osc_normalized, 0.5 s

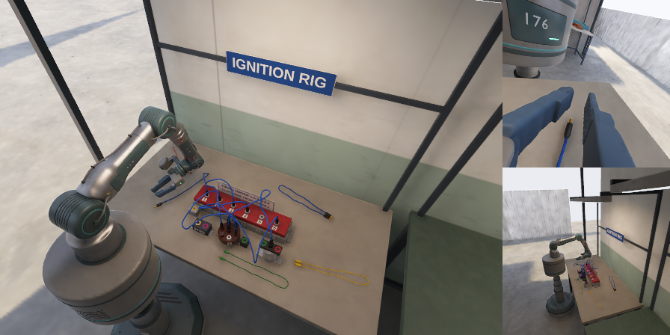R 412 -35 117, -57 73 -37, 76 64 10, 22. Base. Camera -422 -559 1179, 70 4 -71, 7 -100 2

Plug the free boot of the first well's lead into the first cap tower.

[0.001, 0.001, -0.302, -0.009, 0.009, 0.004, 0.50, 0.000, 0.000, 0.000]
